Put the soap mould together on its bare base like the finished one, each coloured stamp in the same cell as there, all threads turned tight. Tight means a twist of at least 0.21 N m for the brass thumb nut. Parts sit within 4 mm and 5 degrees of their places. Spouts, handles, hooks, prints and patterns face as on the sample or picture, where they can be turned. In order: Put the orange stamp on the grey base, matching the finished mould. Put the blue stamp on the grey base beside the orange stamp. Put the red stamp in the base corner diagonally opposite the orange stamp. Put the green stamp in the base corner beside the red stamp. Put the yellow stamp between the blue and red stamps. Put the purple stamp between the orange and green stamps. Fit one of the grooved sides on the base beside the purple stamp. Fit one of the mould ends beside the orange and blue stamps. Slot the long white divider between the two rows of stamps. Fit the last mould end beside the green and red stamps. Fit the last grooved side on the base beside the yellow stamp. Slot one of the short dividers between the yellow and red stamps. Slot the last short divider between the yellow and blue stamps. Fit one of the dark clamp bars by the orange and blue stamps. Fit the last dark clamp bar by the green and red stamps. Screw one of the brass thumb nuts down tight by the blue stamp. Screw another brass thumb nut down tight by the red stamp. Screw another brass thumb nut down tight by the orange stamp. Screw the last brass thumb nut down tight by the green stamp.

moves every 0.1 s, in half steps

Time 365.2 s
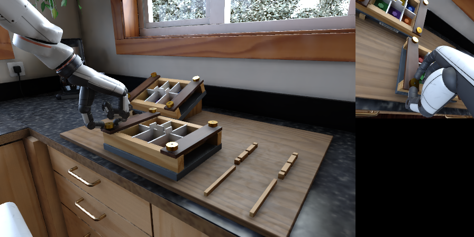C519 R448565413499600500588501548009t524545654i525589657m509562605r486557594l470555584e417449302

R499500498500598500500t503521490i505477488r500500496
R497498499500606500500m500500495r500500496l501501496
R498498501497608499500t503522490i503478488m500500495r500500496l501501496
R499500503498610501500i499477488r500500496
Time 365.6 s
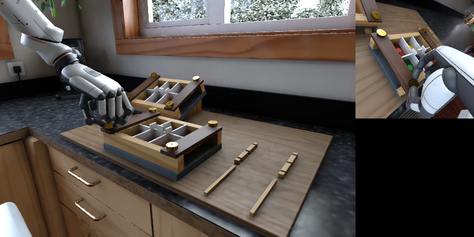C519 R447565412500600501597500474007t523546654i530587657m509562598r486557588l470557579e417451324

R499500503498610501500m500500496r500501496l500501497
R500500500498610501500m500500496r500501496l500501497
R500500500498606501500
R500500500499608503500m500501496r499501496l500501497
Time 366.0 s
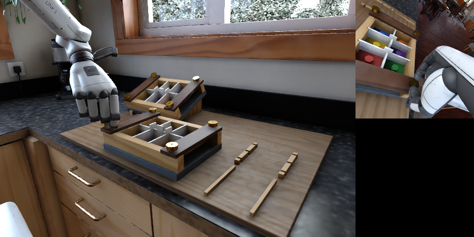C519 R447565413501600500549500413007t524546654i525587657m509561593r486558583l470558575e420459345

R500500500499600503500
R499500498499580503500
R499502498501564502500t507522489m500502498r500502498l500501499
R502502499501550502500
